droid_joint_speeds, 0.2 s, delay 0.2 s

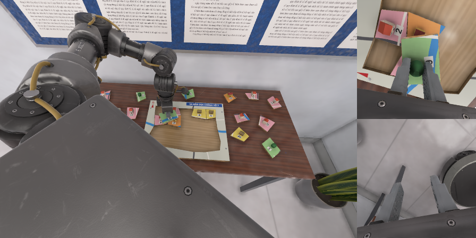R joints 96 71 -123 108 -63 -6 -141, 400 -497 882, 0 0 -100, -100 6 0, 44. L joints 78 56 -103 118 -72 -17 -75, 400 363 856, 0 0 -100, -71 -71 0, 20. Torso joints 788. Base. Head 40 57. Camera 104 45 1470, 41 35 -84, 64 -77 0

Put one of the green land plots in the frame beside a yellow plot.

[0.02, 0.01, 0.01, 0.01, -0.03, 0.01, 0.01, 0.60, 0.08, -0.68, -0.04, -0.62, 0.06, 0.22, -0.78, 0.89, -0.010, 0.000, 0.000, 0.00, 0.00, 0.00]
